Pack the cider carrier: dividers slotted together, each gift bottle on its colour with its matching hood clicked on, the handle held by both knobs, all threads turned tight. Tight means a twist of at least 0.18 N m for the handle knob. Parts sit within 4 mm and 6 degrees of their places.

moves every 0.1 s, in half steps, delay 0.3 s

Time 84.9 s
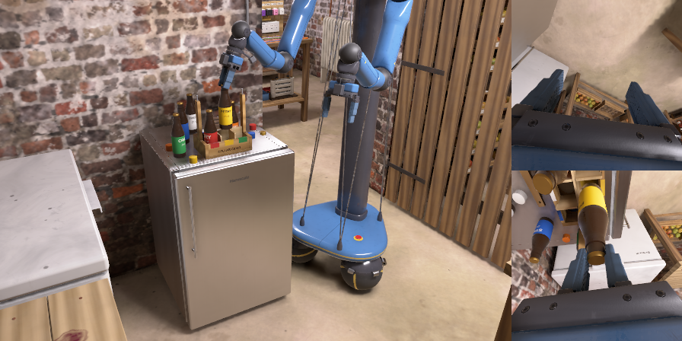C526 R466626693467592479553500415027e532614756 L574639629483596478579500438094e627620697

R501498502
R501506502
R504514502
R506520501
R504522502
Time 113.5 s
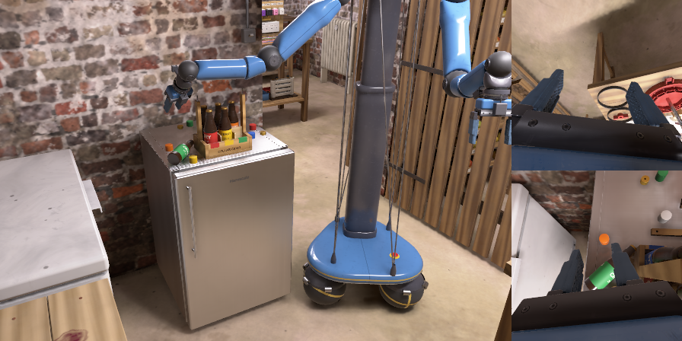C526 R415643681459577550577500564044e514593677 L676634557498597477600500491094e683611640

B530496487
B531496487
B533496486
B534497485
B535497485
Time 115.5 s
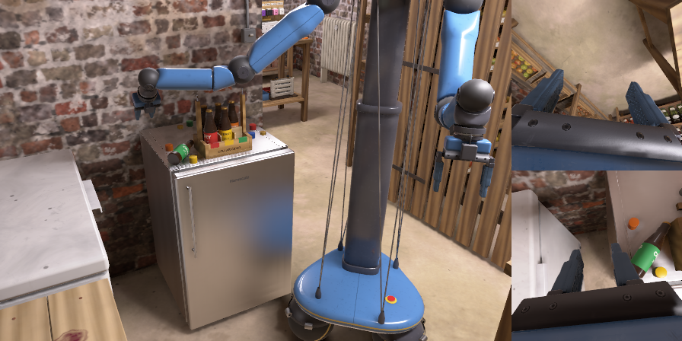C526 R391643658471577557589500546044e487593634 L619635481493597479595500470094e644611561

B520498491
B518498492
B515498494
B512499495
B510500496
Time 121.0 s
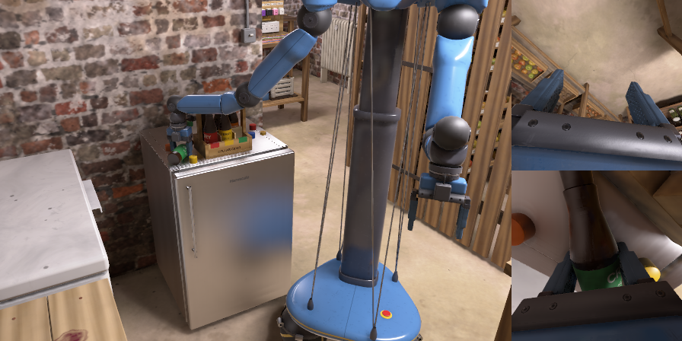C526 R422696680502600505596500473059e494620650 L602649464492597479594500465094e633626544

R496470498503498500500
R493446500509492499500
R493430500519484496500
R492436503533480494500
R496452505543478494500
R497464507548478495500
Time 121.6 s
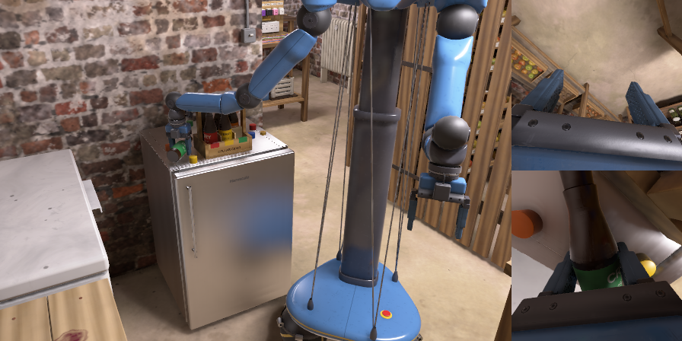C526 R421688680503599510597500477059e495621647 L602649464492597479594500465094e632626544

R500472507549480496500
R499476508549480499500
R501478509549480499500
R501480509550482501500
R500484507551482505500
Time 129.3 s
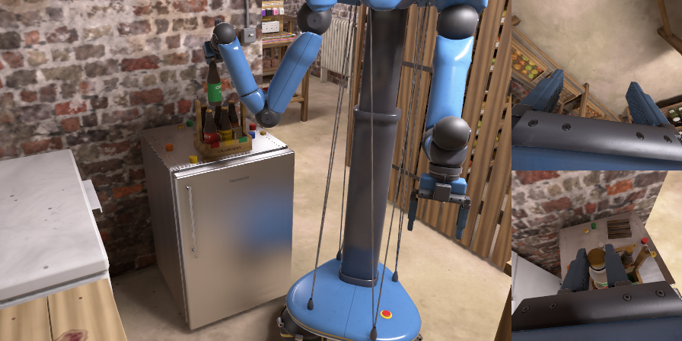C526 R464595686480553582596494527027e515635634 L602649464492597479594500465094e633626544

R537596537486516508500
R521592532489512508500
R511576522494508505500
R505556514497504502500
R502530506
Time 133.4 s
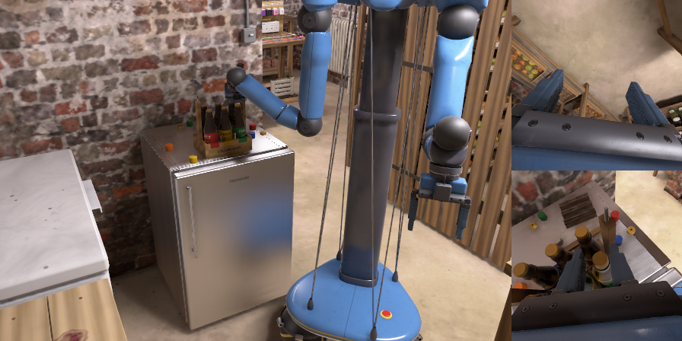C526 R480639700496563577600500505037e547642630 L602649464492597479594500465094e633626544

R425536426486484498500
R424550436486484498500
R426562445486484498500
R427572454486484498500
R429578463486486498500
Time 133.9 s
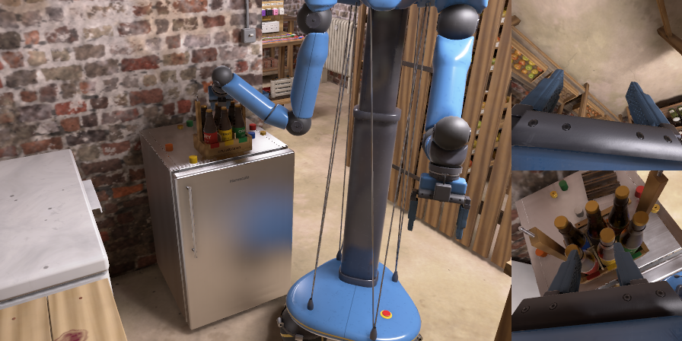C526 R460645681487572569598499519050e537641631 L602650464492597479594500465094e633626544

R432584468488486497500
R437588471489486498500
R450592479489488498500
R462588485490492497500
R478574494494494499500
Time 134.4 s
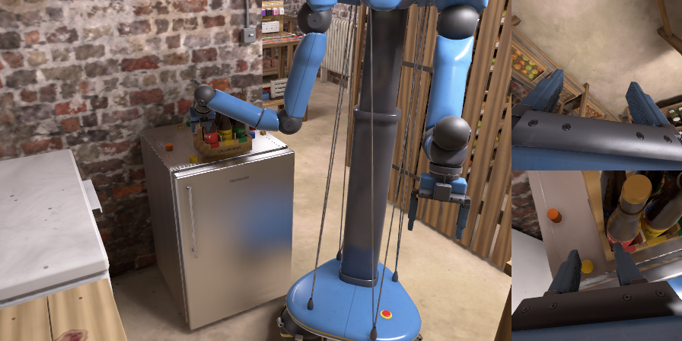C526 R441667671481579558595499532050e529639631 L602649464492597479594500465094e633626544

R492554499496496501500
R500530500
hold
R501500502
hold
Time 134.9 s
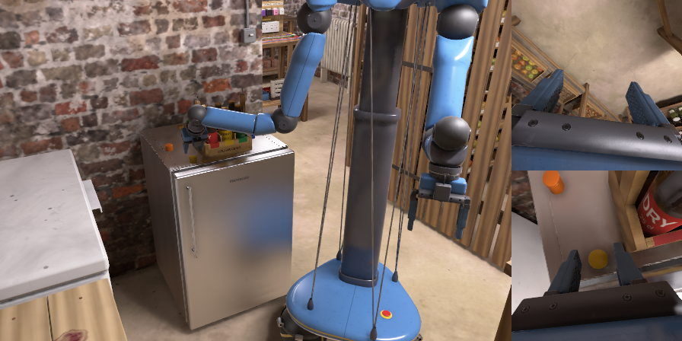C526 R435684669480583553593499537050e526639631 L602649464492597479594500465094e633626544

R500500500
hold
R500510500
R497526500
R497534500500498500500
R497534500
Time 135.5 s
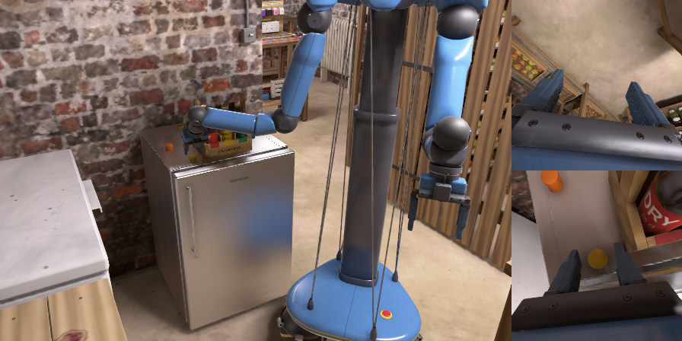C526 R435685669479583552593500537050e527639631 L602649464492597479594500465094e633626544

R500528500
R500518500
R500508500500500500460
R503502500500500500460
R503500500500500500460
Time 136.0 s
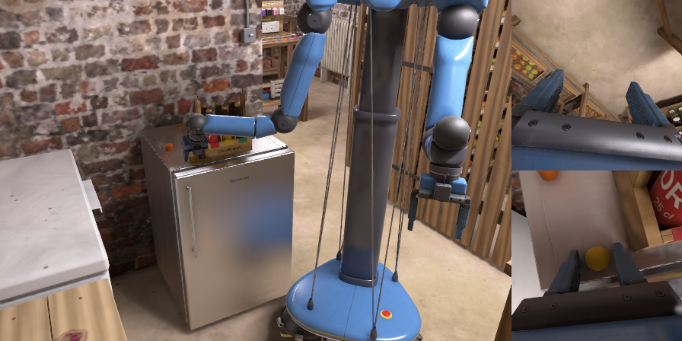C526 R434693669479583552593500538050e526639631 L602649464492597479594500465094e633626544

R500500500
hold
hold
R500500500500500500460
R500498500500500500467
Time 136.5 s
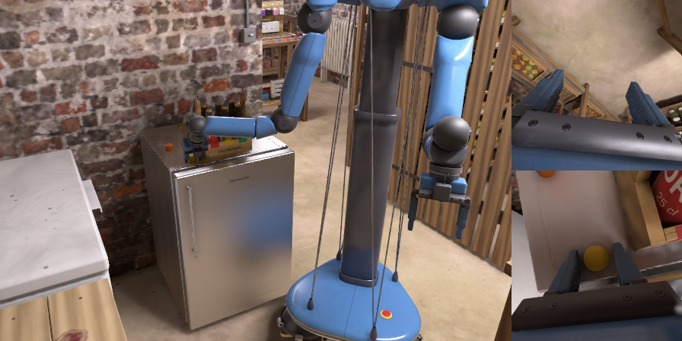C526 R434694669479583552593500538050e526639631 L602649464492597479594500465094e633626544

hold
R501500502
R501492502
R500476500
R503456500
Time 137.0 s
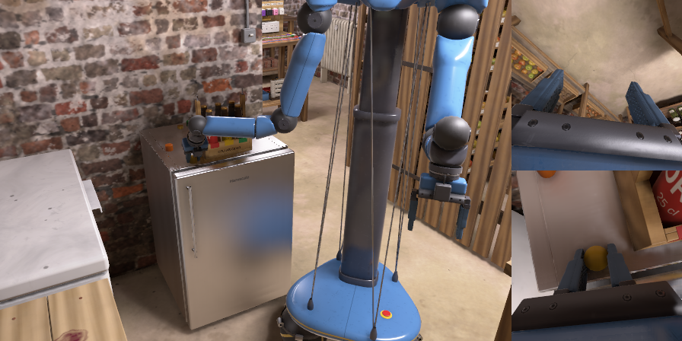C526 R434694669479583552593500538033e526639631 L602649464492597479594500465094e633626544

R511438502
R524422505
R537408510
R548402515
R554402517
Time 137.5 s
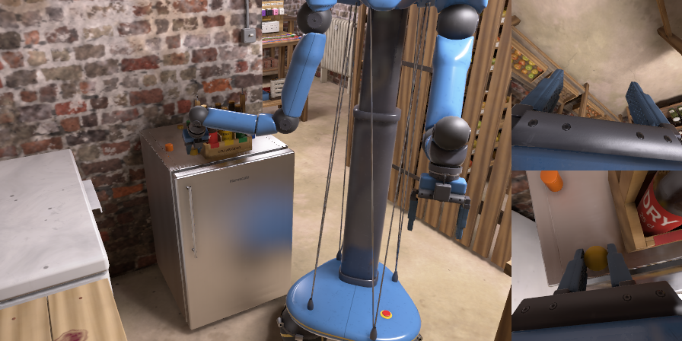C526 R437680669479583552593500538033e529639631 L602649464492597479594500465094e633626544

R558406522499502498500
R560410528
R560416538
R557420552
R551432567502500499500
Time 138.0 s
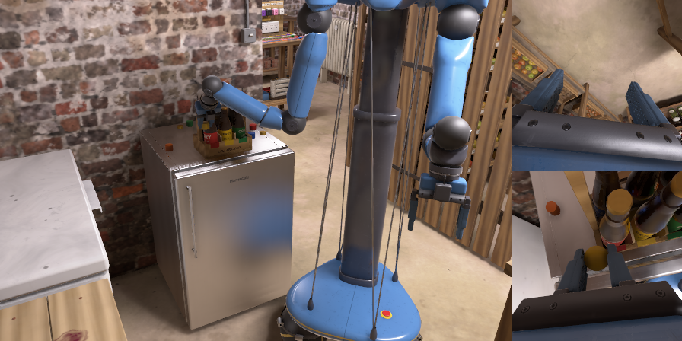C526 R452653674479583551593500537033e535640631 L602649464492597479594500465094e633626544

R545450579
R534476574
R521506554
R511518532503500500500
R504510512
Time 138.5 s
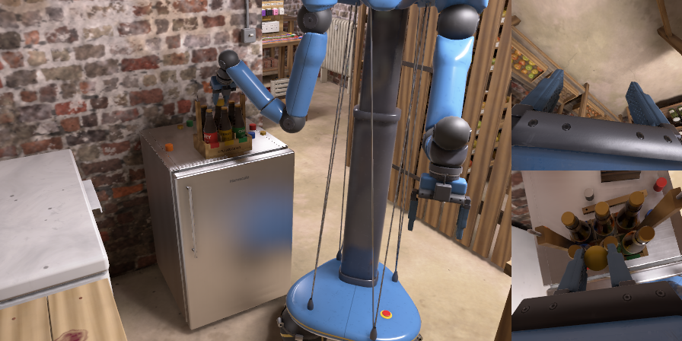C526 R465638692479583552593500538033e534640636 L602649464492597479594500465094e633626544

hold
hold
hold
R500512500498502501500
R502522499
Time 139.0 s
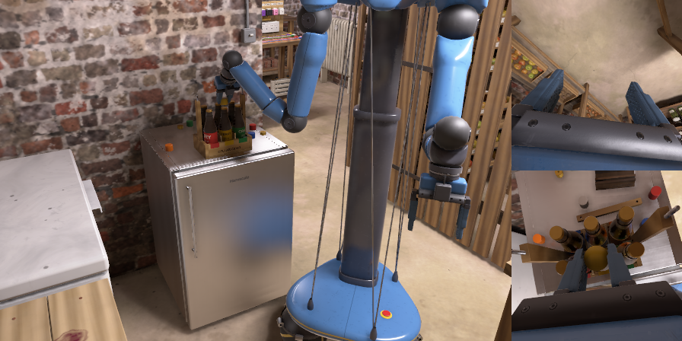C526 R467640696479582553593500538033e536640636 L602650464492597479594500465094e633626544

R503522500
R502520499
R500522500
R500526500
R500524500
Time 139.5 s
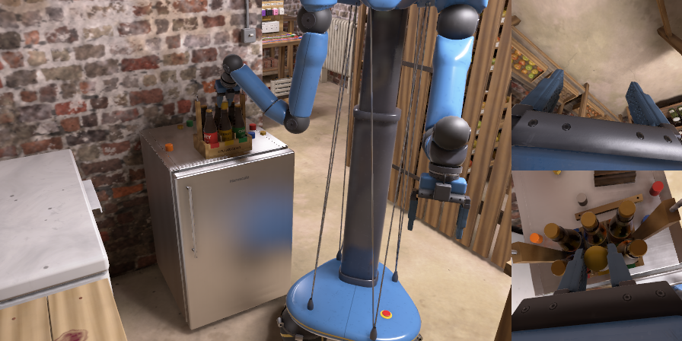C526 R467645696479583552593500537033e539641634 L602649464492597479594500465094e633626544

R500520500
R500520500
R500526500
R499526498496498498500
hold
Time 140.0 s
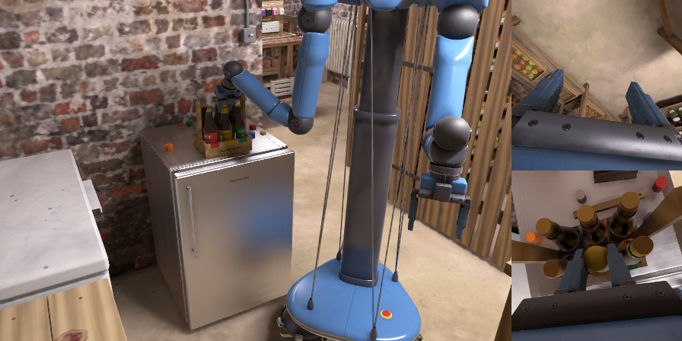C526 R467649696478582553593501537033e541641633 L603650464492597479594500465094e632626544

hold
hold
R498516501
R498504501
R498492501
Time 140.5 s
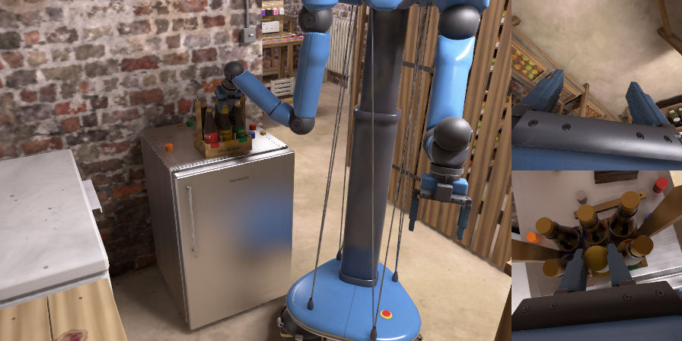C526 R467649696478582553593501537033e542641633 L603650464492597479594500465094e633626544

R498484501
R500482500
hold
hold
hold
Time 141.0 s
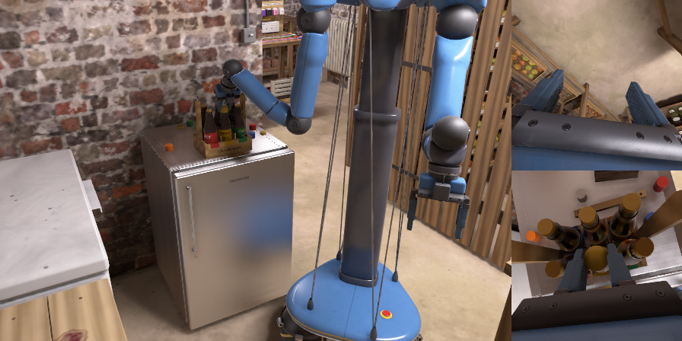C526 R467648696479583551593501538033e540641634 L602649464492597479594500465094e632627544

R500496500
R500498500
R500502500
R499506498503500500500
R500508497
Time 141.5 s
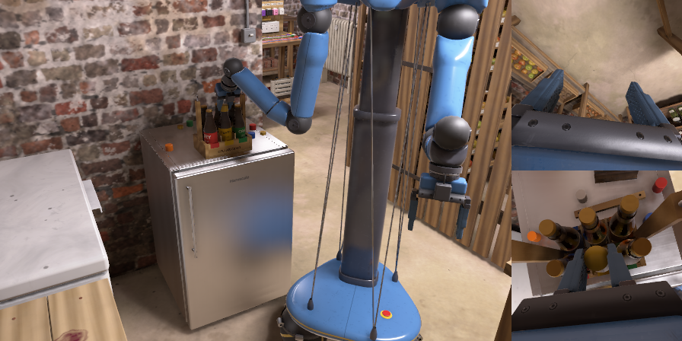C526 R467647696478583551593501538033e540641634 L602649464492597479594500465094e633626544

R502506499503500500510
hold
R500500500
hold
R501496502
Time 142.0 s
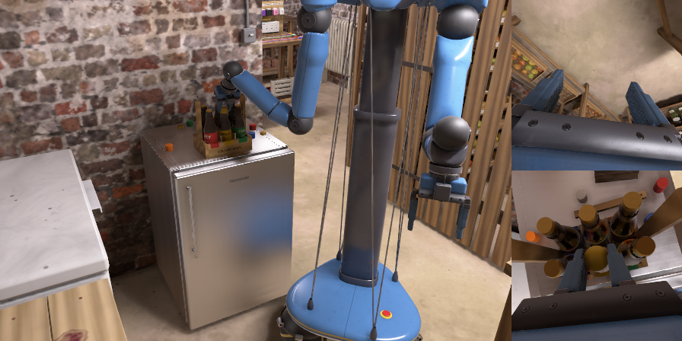C526 R467649696478582553593500538037e541641633 L602649464492597479594500465094e633626544

R501478502
R498458501
R487446507499502498500
R470444517498502497507
R441456531496502495500
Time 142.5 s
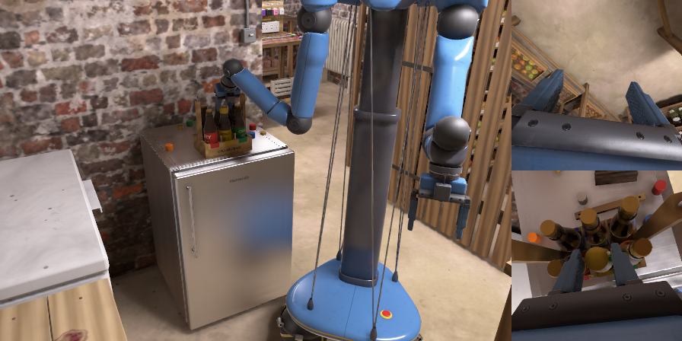C526 R467646696478582553593500538043e540641634 L602649464492597479594500465094e633626544

R415470539496502495500
R402490539496504495500
R399510531496504495500
R398526519498502497500
R401540510500500497500
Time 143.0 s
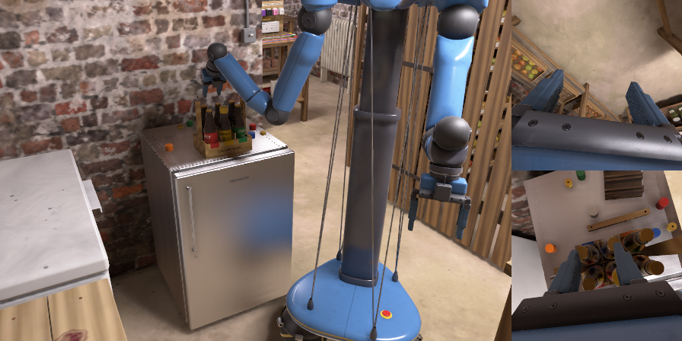C526 R452634703482584551593498536050e520636644 L602649464492597479594500465094e633626544

R406554503
R412566497500498500500
R418576493500498503500
R427584488502498506500
R439594484505496506500
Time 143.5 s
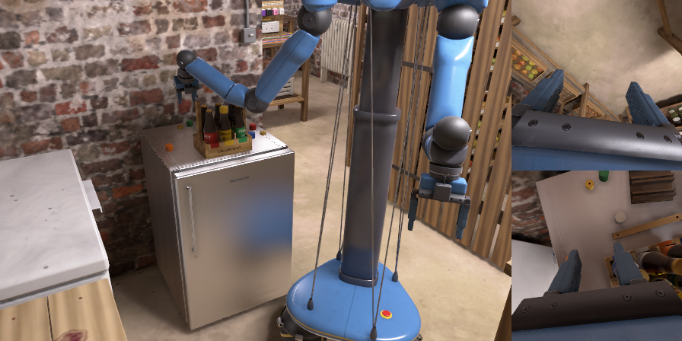C526 R422647707487585551594494534050e499624649 L602649464492597479594500465094e633626544

R450598479503496508500
R463598480503498508500
R477594482503498508500
R488576487
R494552492500498503500
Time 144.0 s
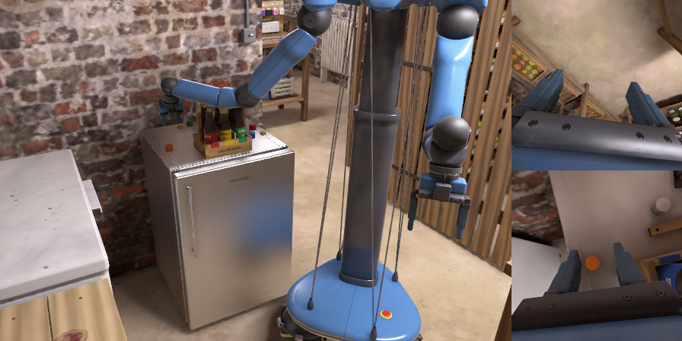C526 R406672704482583553593497535050e492619648 L602649464492597479594500465094e633626544

R498526494
R500508497
hold
hold
R500518500498498501500
